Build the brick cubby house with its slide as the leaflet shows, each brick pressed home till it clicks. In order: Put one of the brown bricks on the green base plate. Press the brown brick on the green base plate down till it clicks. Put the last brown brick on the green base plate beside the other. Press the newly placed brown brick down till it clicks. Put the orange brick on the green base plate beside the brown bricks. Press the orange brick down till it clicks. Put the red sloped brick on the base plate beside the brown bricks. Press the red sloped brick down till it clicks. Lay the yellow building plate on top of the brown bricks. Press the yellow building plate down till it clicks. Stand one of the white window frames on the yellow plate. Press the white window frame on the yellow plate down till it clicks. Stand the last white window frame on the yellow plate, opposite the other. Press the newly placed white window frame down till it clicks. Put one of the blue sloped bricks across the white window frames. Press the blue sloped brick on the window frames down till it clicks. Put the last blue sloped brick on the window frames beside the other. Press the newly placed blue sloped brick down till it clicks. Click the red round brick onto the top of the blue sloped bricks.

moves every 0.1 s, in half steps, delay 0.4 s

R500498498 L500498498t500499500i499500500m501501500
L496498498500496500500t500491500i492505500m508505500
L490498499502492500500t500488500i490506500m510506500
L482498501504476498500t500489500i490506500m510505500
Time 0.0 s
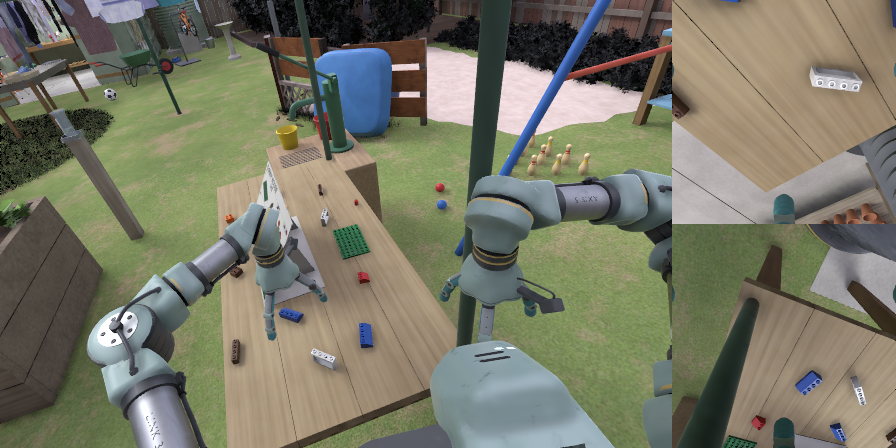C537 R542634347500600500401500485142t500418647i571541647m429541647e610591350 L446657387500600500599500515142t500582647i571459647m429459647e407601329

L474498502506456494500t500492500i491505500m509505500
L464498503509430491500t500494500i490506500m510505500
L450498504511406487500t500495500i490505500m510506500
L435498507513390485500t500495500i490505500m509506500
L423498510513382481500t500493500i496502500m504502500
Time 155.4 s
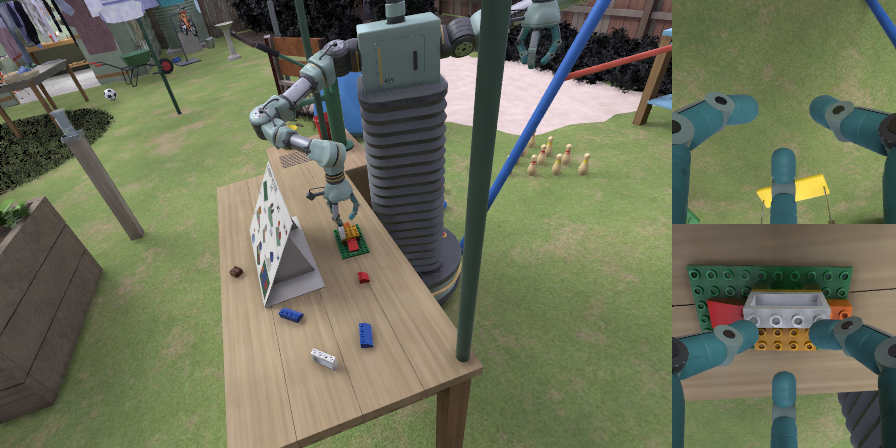C537 R478676492500600500531500595039t500472646i524514646m476514647e426600537 L633584526500600500456500590040t500528647i524486647m476486647e683547570

R501472503 L487510498500480500500t500517500i514492500m485492500
R502444504500504500500 L471522493500458500500t500523500i520488500m480489500
R504418508500508500500 L458534486500434500500
R509388516500516500500e487440494 L443546481500410500500e482512437
R514366522500522500500 L431556477500392500500e476512425
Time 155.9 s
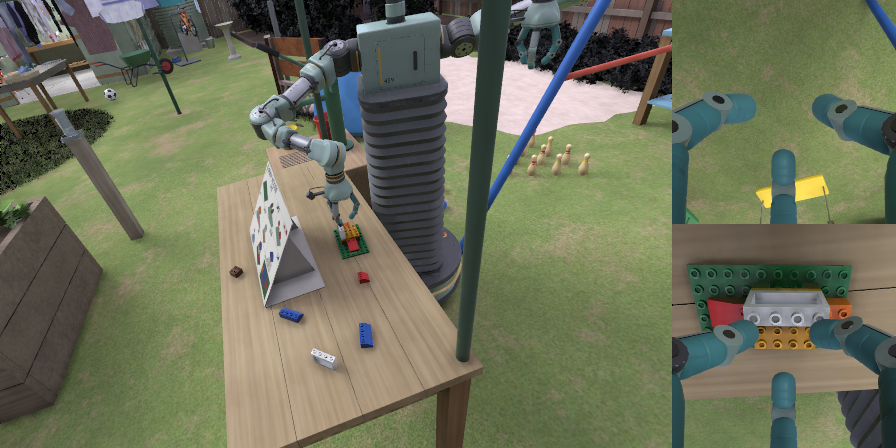C537 R478675493500600500531500595039t500472646i524514646m476514646e426600537 L632585526500600500453500588054t500536647i530483647m470482647e683547569

R519352530500526500500 L421562473500380500500
R524346536500530500500 L418566471500374500500
R529344543500530500500 L415568472499368502500
R534342550501532498500 L415570472499366502500
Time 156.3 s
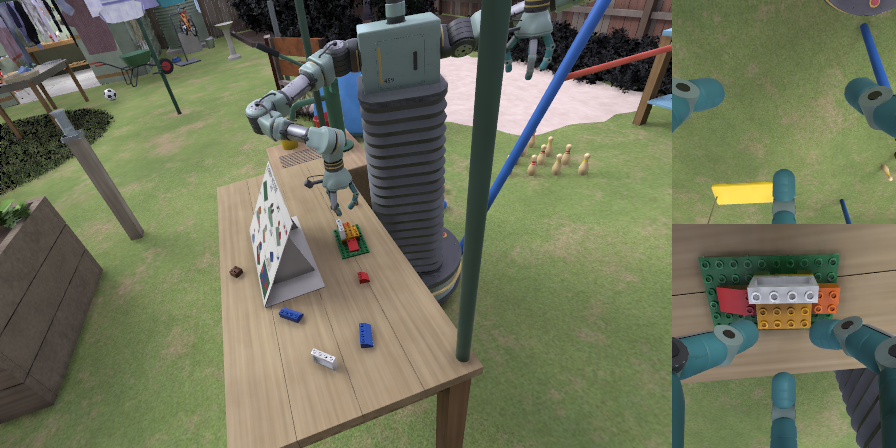C537 R479664494500600500536500593039t500472646i524514646m476514646e425595537 L626590523500600500428500569087t500552647i545474647m456475647e682547565

R538342555503532499500 L417572473499364502500
R540344559503532499500 L419574474499364502500
R543346561502532501500 L420578472499364502500
R542348562502530501500 L421580473499364502500
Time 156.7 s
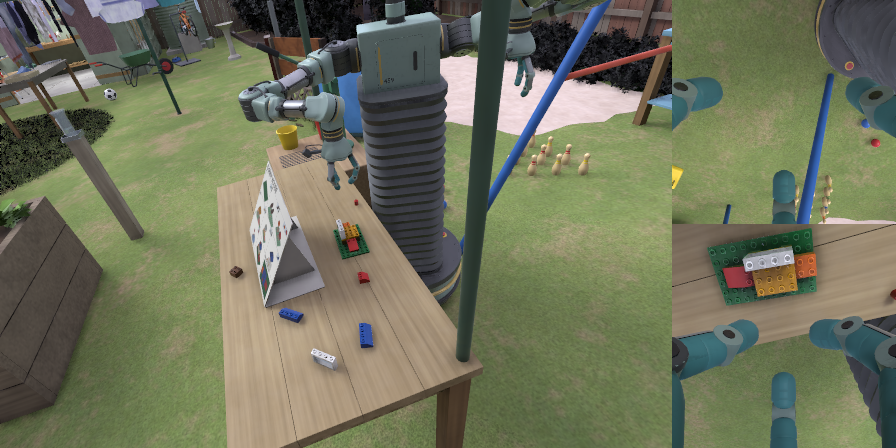C537 R483641498500600499549501587039t500472646i524514646m476514646e423584536 L614600519501600501401501512088t500552647i545474647m455474647e677549552

R540360559500528500500 L421582473500362500500
R535376552500524500500 L423582474500362500500e436558420
R527404542500520500500 L423582474500362500500
R520430531503514499500 L425580476499364502500
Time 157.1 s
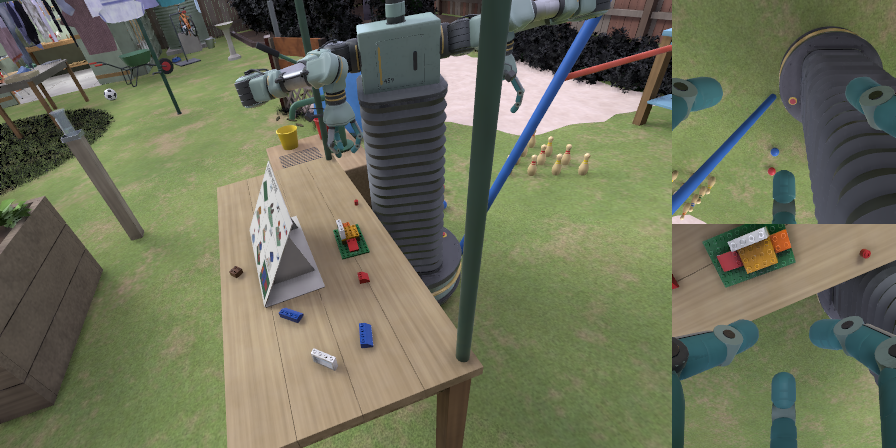C537 R489618507500600500563500577039t500472646i524514646m476514646e424573534 L602611514500600501416500446089t500552647i545474647m455474647e669553539

R511458519 L429574476499374502500
L437566479499388502500
R502490504500502500500 L451552484500412500500
L465536491500436500500
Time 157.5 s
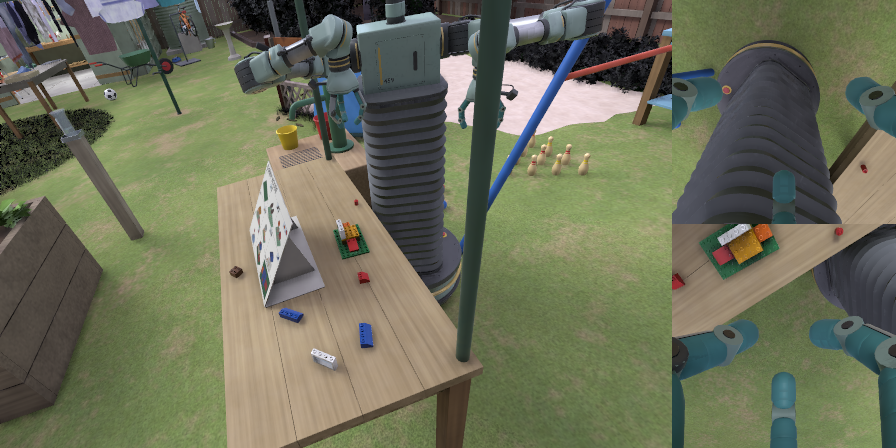C537 R494600514500600499573501569039t500472646i524514646m476514646e428562531 L591624510500600501472501404089t500552647i545474647m455474647e660562526

L479520495500462500500
hold
hold
R502498504
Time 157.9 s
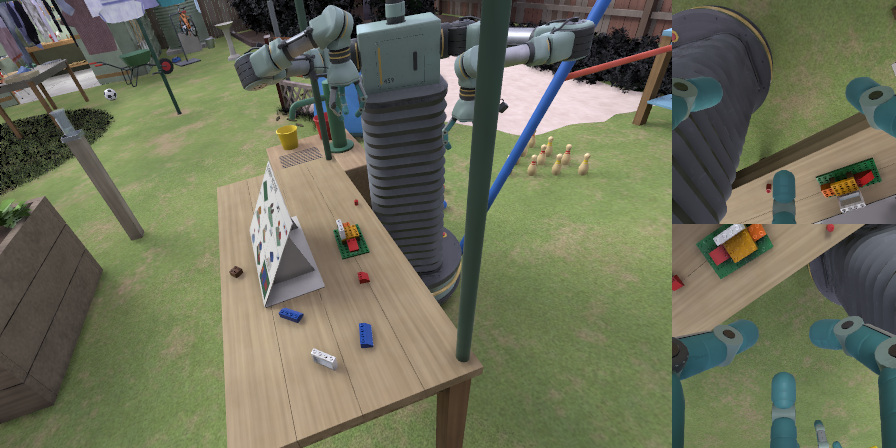C537 R495596515500600500574500567039t500472646i524514646m476514646e430559530 L581634506499600501528501404089t500552647i545474647m455474647e651572518

hold
hold
R501498503
hold
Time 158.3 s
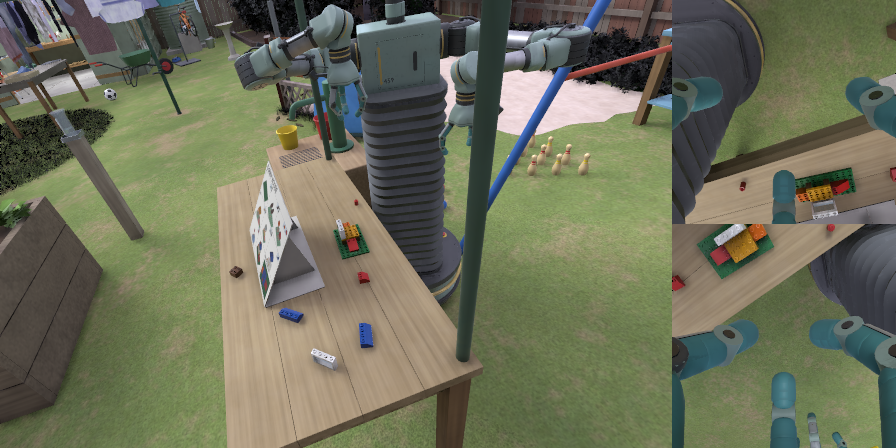C537 R495596515500600500575500567039t500472646i524514646m476514646e430559530 L579636506499600501539501408089t500552647i545474647m455474647e649575517

hold
L499498502
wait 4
B502501497
B510507487
L501498503 B523515471
B535523455
B542527446
B544528445
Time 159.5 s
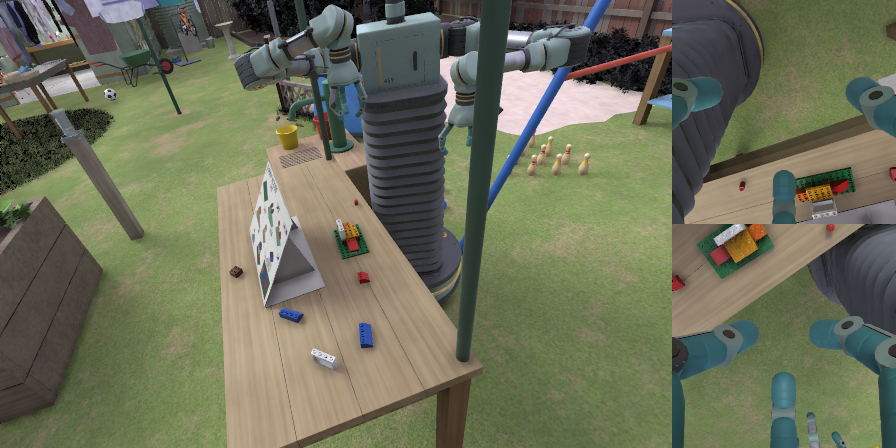C537 R495596516500600500575500566039t500472646i524514646m476514646e430559530 L579636505499600500539501408089t500552647i545474647m455474647e649575516

B539525451
B529519464
B514510481
B504503491
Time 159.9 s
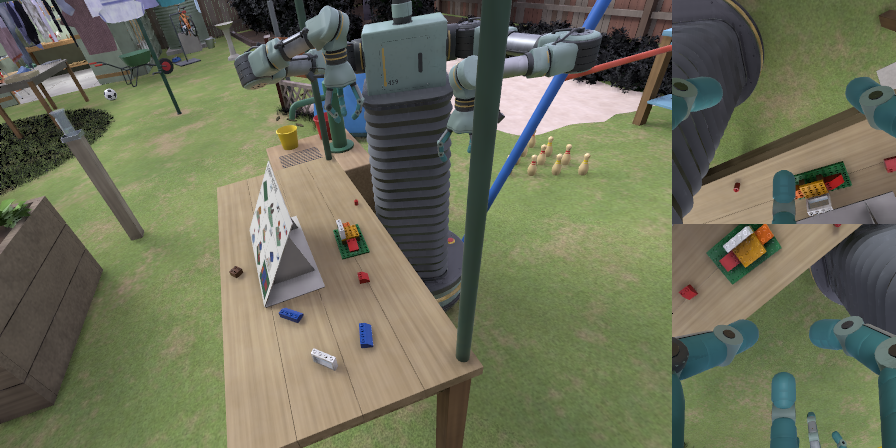C537 R492596510500600500581500558039t500472646i524514646m476514646e430559531 L575636491499600500529501404089t500552647i545474647m455474647e646575494

B498503489
B499508479
B500514467
B502518457
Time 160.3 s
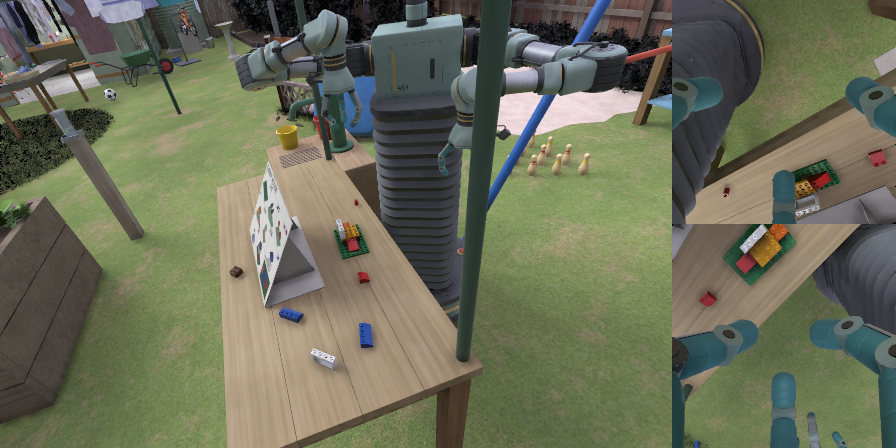C537 R491596501500600501587500549039t500472646i524514646m476514646e430559531 L571637473499600501518502402089t500552647i545474647m455474647e641575471

B502522448
B503525440
B503528432
B503530425
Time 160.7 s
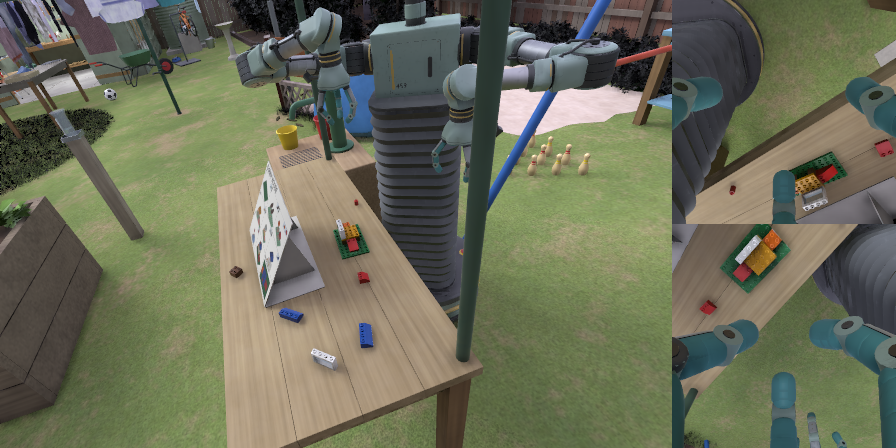C537 R488596508500600500590500545039t500472646i524514646m476514646e430559537 L567635476500600500513500401089t500552647i545474647m455474647e638575466

B503531420
B503533417
B504535414
B504536412
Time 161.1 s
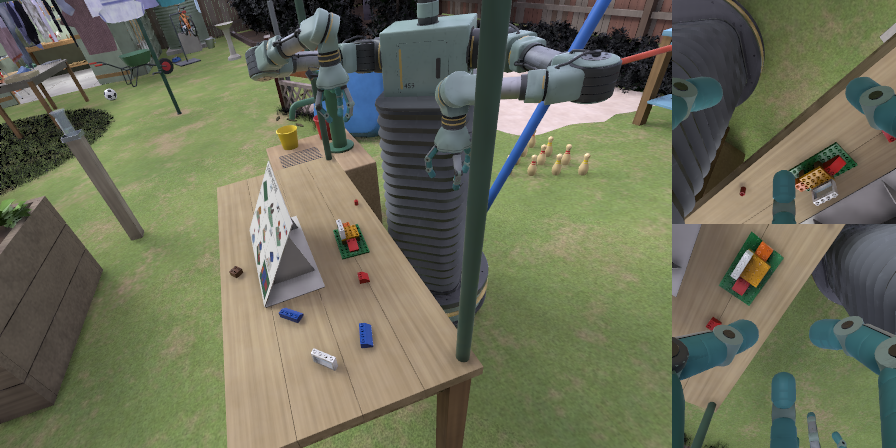C537 R487596514500600500596500530039t500472646i524514646m476514646e434559555 L559636470499600501497501400089t500552647i545474647m455474647e627575451

B504535412
B504535414
B504534416
B503532420
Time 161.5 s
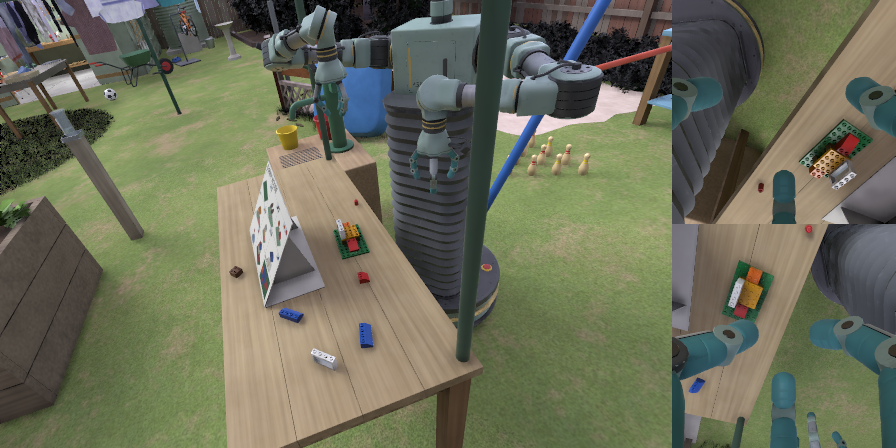C537 R486596528500600500600500507039t500472646i524514646m476514646e444559579 L547636468500600501474501403089t500552647i545474647m455474647e608575434

B503530425
B503528432
B503525438
B502521447
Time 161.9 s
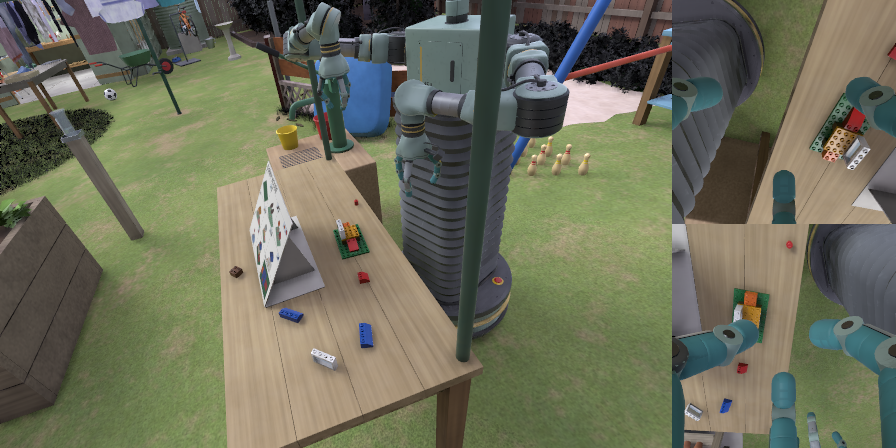C537 R489596541500600500599500483039t500472646i524514646m476514646e460559601 L533636469500600501452501412089t500552647i545474647m455474647e585575421

B501517456
B500514466
B500509476
B500505487
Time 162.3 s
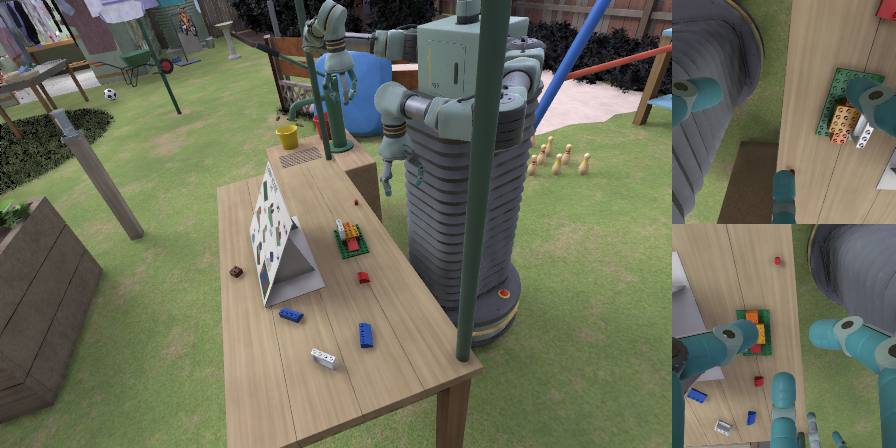C537 R493596551500600500593500464039t500472646i524514646m476514646e476559615 L523636471500600501436501423089t500552647i545474647m455474647e564575414

B501502493
B503502488
B506503475
B508504459
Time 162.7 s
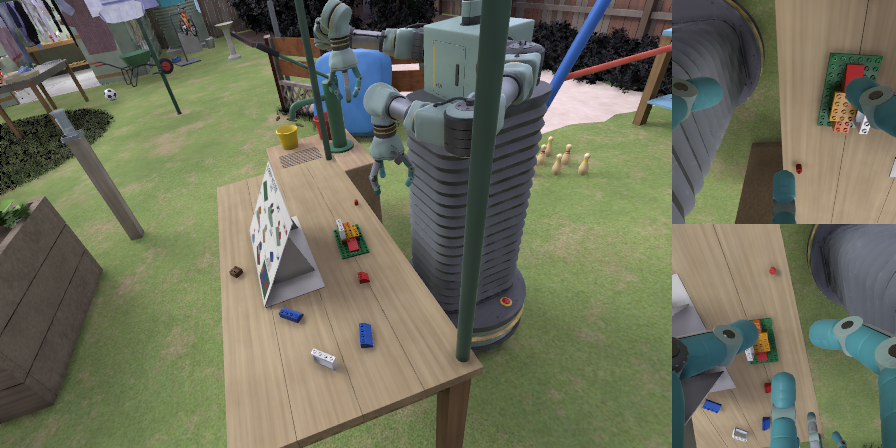C537 R496596556500600500589500455039t500472646i524514646m476514646e486559622 L517636474500600501428501430089t500552647i545474647m455474647e553575413

B511505447
B514506436
B516507428
B516507421
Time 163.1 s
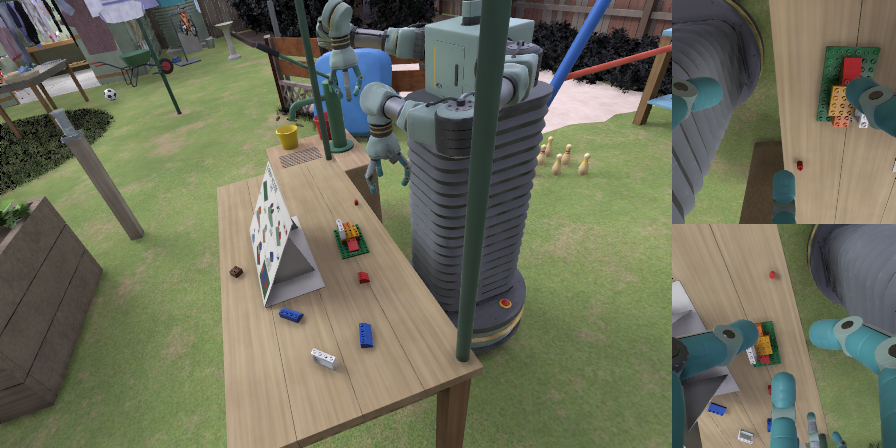C537 R496596559500600500587500451039t500472646i524514646m476514646e489559625 L514636476500600501426501433089t500552647i545474647m455474647e547575413

B517507418
B517508418
B517508420
B516507425
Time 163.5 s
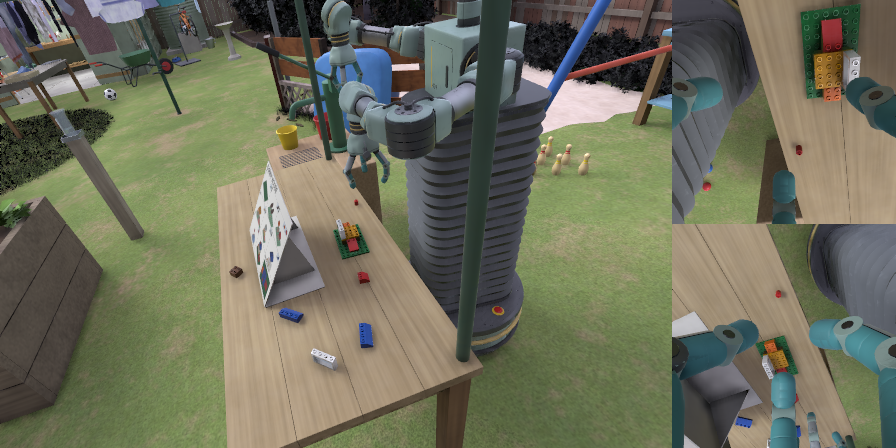C537 R496596572500600500578500437039t500472646i524514646m476514646e500559638 L500636487500600501416501447089t500552647i545474647m455474647e522575420

B515506432
B512505443
B510504454
B507503468
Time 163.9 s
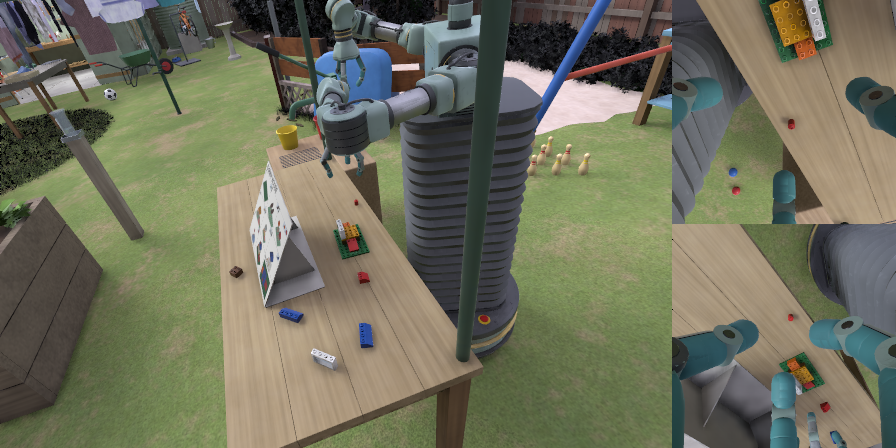C537 R500596589500600500562500421039t500472646i524514646m476514646e519559653 L485636506501600501406501467089t500552647i545474647m455474647e491575435

B504502481
hold
hold
hold
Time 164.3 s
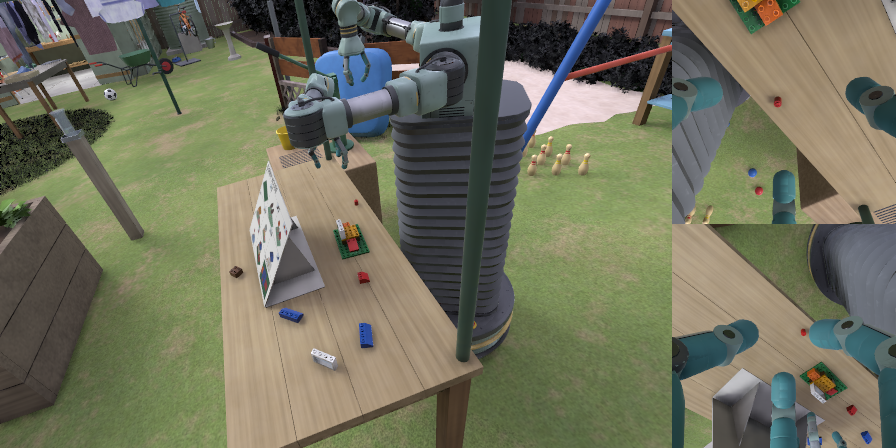C537 R505596601500600500548500412039t500472646i524514646m476514646e534559661 L476636521501600501401501483089t500552647i545474647m455474647e471575451

hold
hold
E502500
E513500
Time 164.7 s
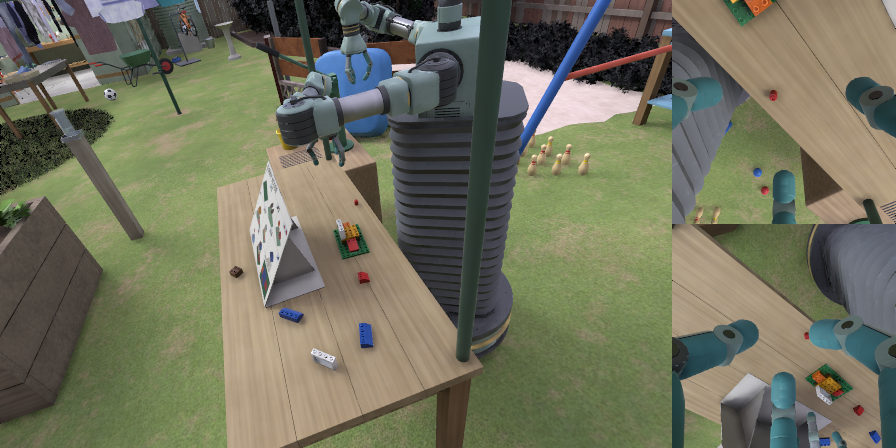C537 R506596603500600500545500411039t500472646i524514646m476514646e538559662 L475636525501600501401501486089t500552647i545474647m455474647e467575454

E536501
E566501
E598502
E627503
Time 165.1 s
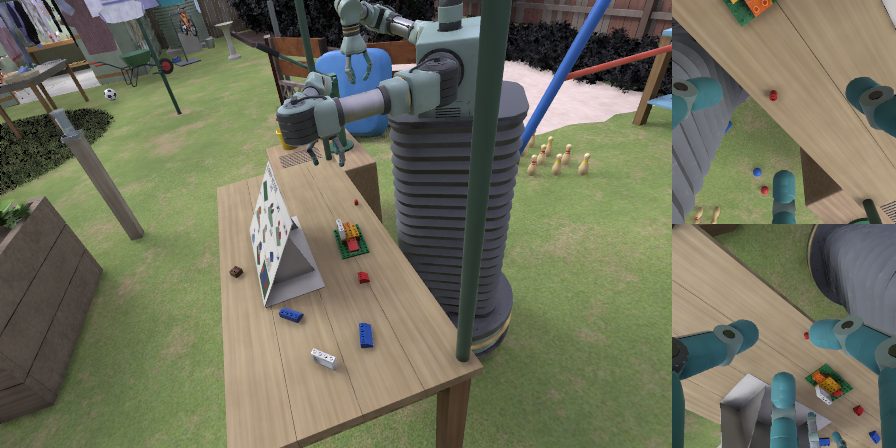C537 R506596603500600500545500411039t500472646i524514646m476514646e538559662 L475636524501600501401501486089t500552647i545474647m455474647e467575454

E650503
E666503
E673503
E673504
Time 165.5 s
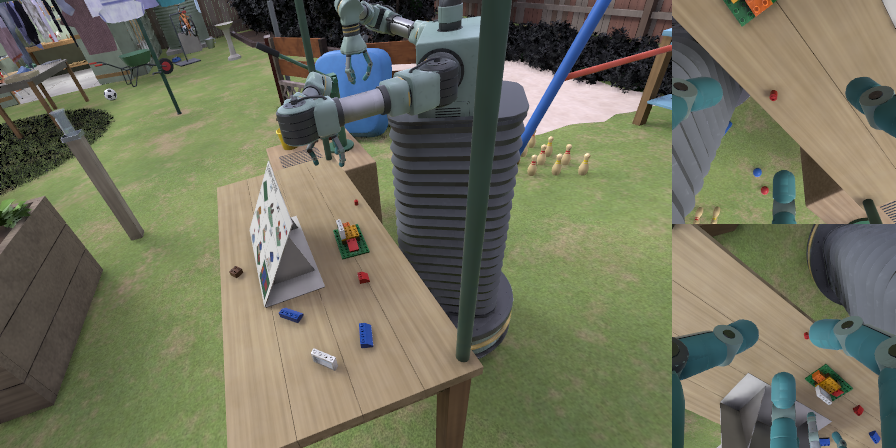C537 R506596603500600500545500411039t500472646i524514646m476514646e537559662 L475636524501600501401501486089t500552647i545474647m455474647e467575454

E664504
E647503
E622503
E592502
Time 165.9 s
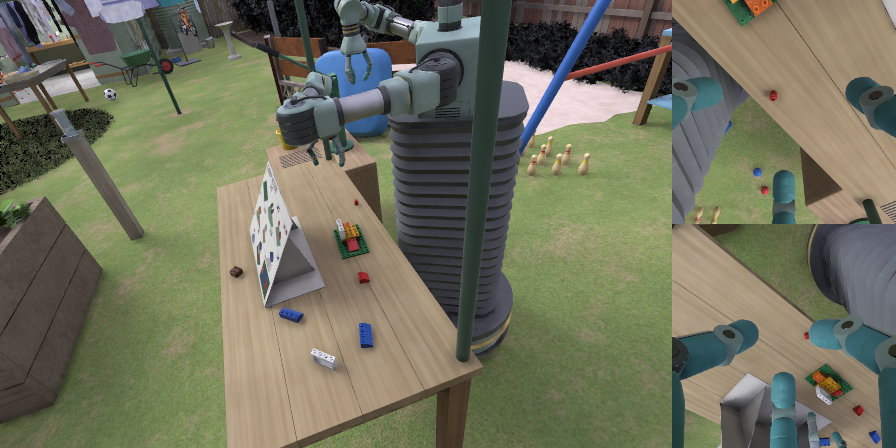C537 R506596603500600500545500411039t500472646i524514646m476514646e537559662 L475636524501600501401501486089t500552647i545474647m455474647e467575454

E558501
hold
hold
hold
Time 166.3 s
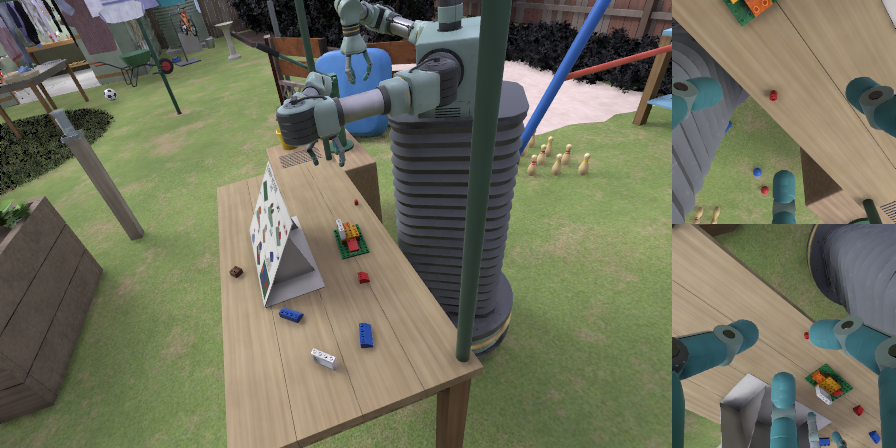C537 R506596603500600500545500411039t500472646i524514646m476514646e537559662 L475636524501600501401501486089t500552647i545474647m455474647e467575454

hold
hold
hold
L501500487
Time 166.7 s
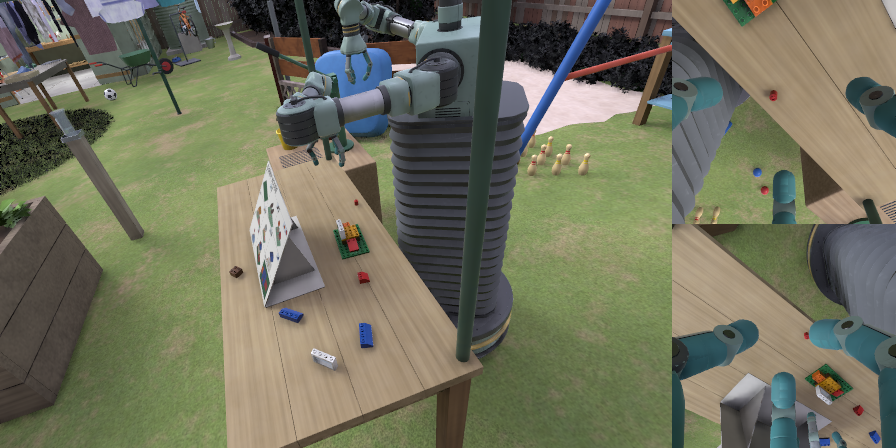C537 R506596603500600500545500411039t500472646i524514646m476514646e537559662 L475636524501600501401501486089t500552647i545474647m455474647e467575454

L501504474
L501514445500502500500
L503522418
L506530384500504500500
L511536357
L515540341500504500500
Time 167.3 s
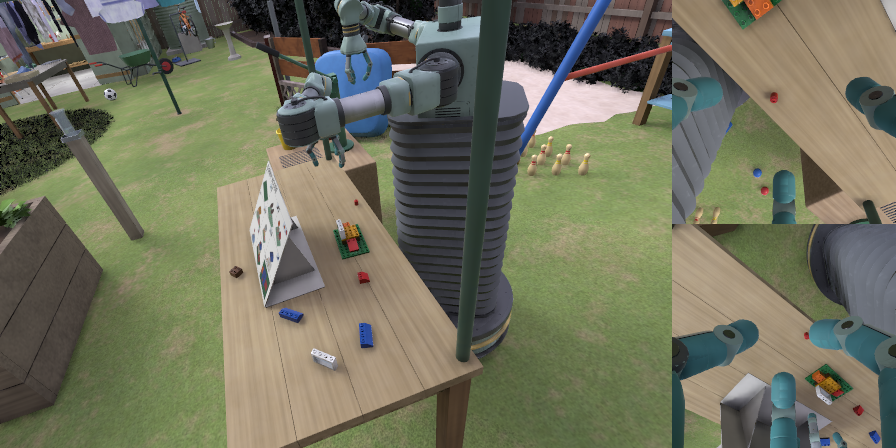C537 R506596603500600500545500411039t500472646i524514646m476514646e537559662 L475637523501600501401501486089t500552647i545474647m455474647e468575453

L518540334
L521540333499504502500
L521540333499504502500
L519542332497504501500
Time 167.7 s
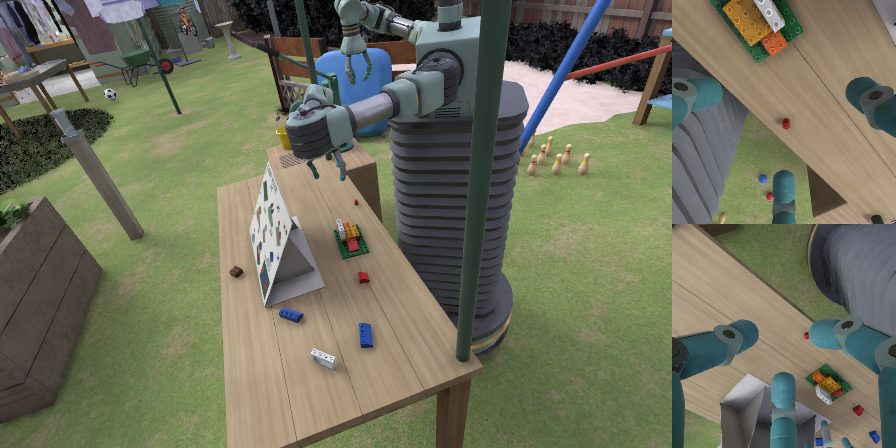C537 R506596603500600500545500411039t500472646i524514646m476514646e537559662 L475641506501600501401501488089t500552647i545474647m455474647e474577438

L514544332498504499500
L508546332498504499500
L501546333
L494548334499504502500
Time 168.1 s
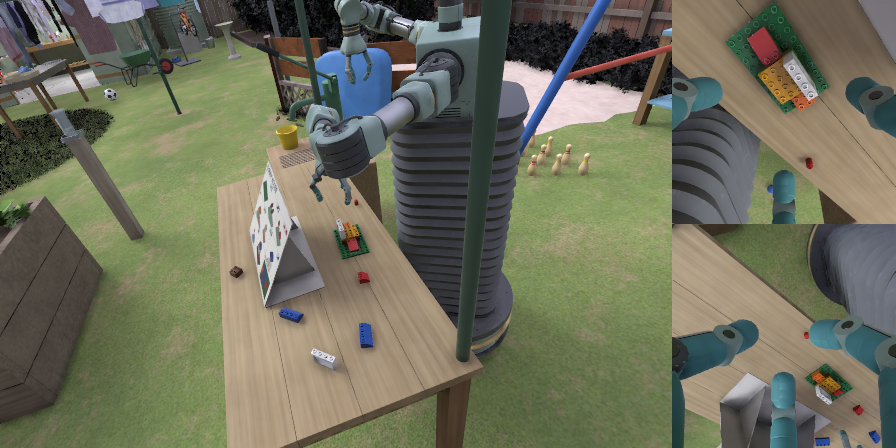C537 R506596603500600500545500411039t500472646i524514646m476514646e537559662 L478648481500600501401500490089t500552647i545474647m455474647e492579416

L487550335499504502500
L480552336499506502500
L474552338
L469554340497504501500
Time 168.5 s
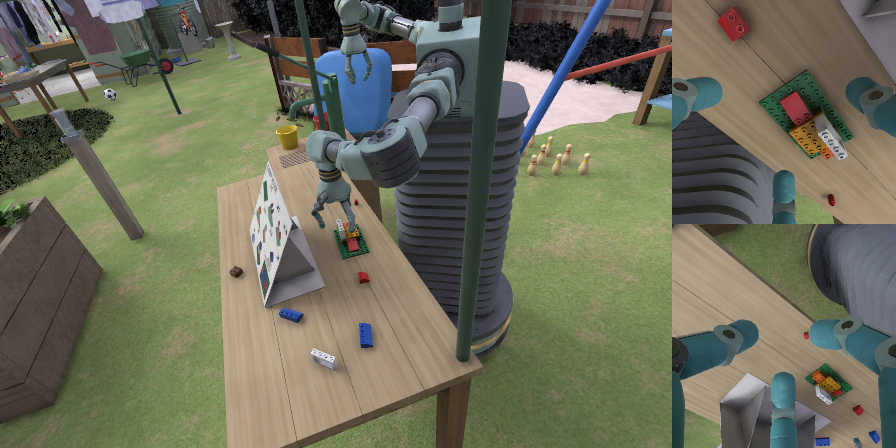C537 R506596603500600500545500411039t500472646i524514646m476514646e537559662 L478655456501600501400501492089t500552647i545474647m455474647e514578400

L464554340497504501500
L462556341497504501500
L462556341
L461556343499504502500
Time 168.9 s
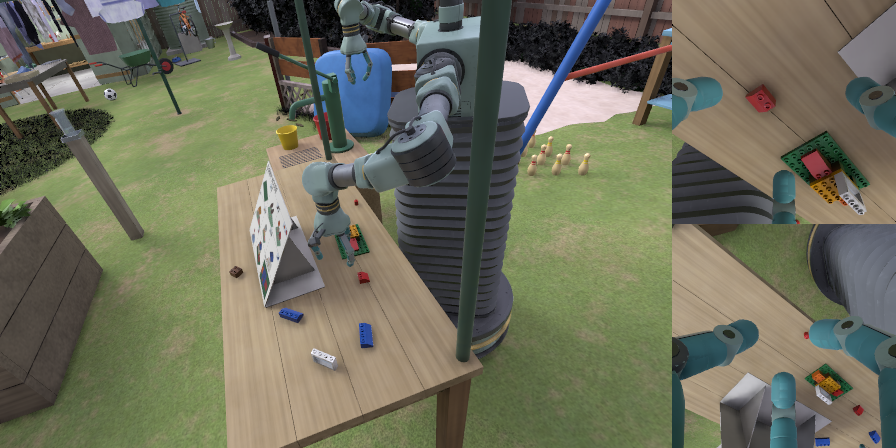C537 R506596603500600500545500411039t500472646i524514646m476514646e537559662 L475663431501600501400501494089t500552647i545474647m455474647e528576395

L463554343499504502500
L468548355
L475540374496504503500
L484528402
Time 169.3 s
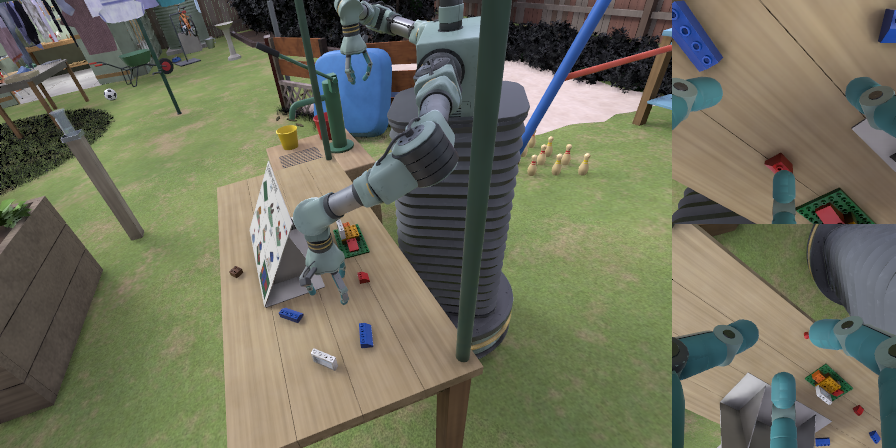C537 R506596603500600500545500411039t500472646i524514646m476514646e537559662 L469672407501600501400501496089t500552647i545474647m455474647e528576395

L492518432
L496508461
hold
hold
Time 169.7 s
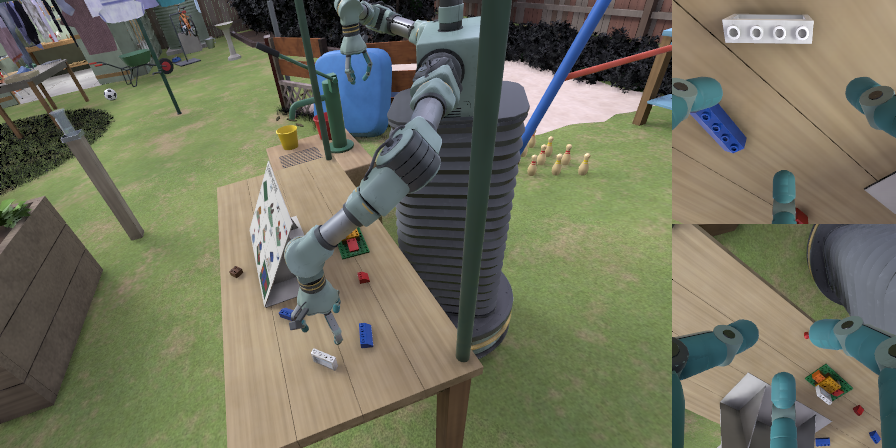C537 R506596603500600500545500411039t500472646i524514646m476514646e538559662 L464680386501600501400501498089t500552647i545474647m455474647e521580397

hold
hold
hold
hold
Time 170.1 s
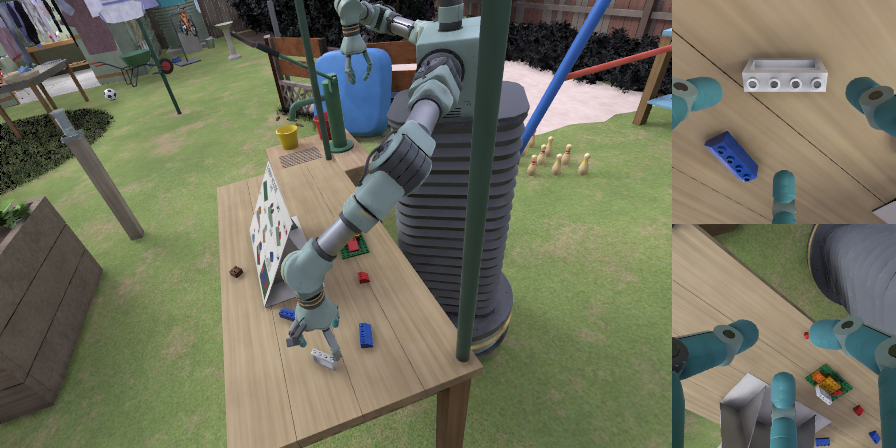C537 R506596603500600500545500411039t500472646i524514646m476514646e538559662 L463682379500600500400500499089t500552647i545474647m455474647e518582399

L503496504
hold
L503494504
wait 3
L503508504
L505520504
L506534505
L505544504
L505546504502500501500
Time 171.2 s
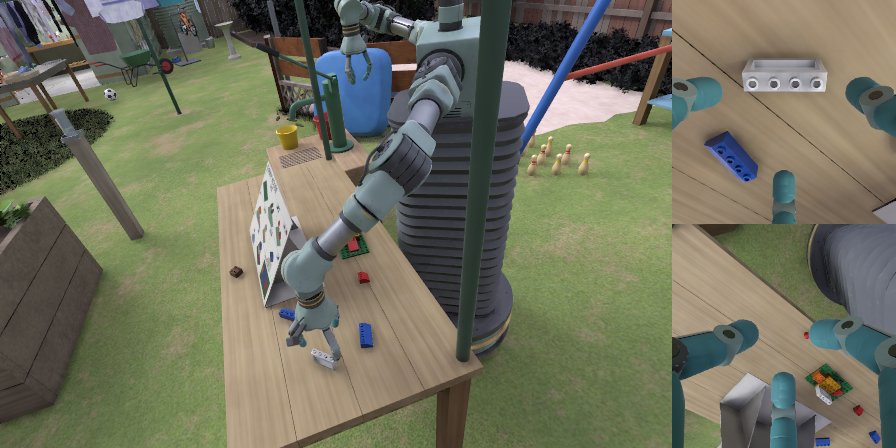C537 R506596603500600500545500411039t500472646i524514646m476514646e538559662 L463682379500600500400500499089t500552647i545474647m455474647e518582399

L503546504
L504536502
L504528502
L504516502
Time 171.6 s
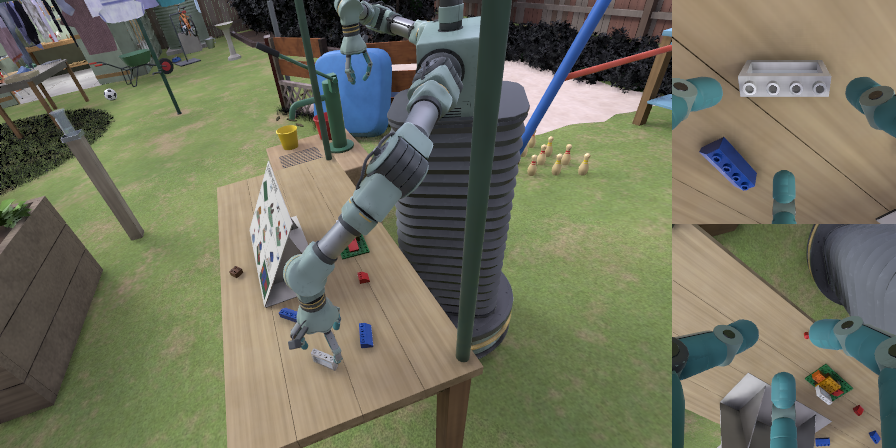C537 R506596603500600500545500411039t500472646i524514646m476514646e538559662 L463686380500600500400500499089t500552647i545474647m455474647e516584400

L502508501
L502502501
hold
hold
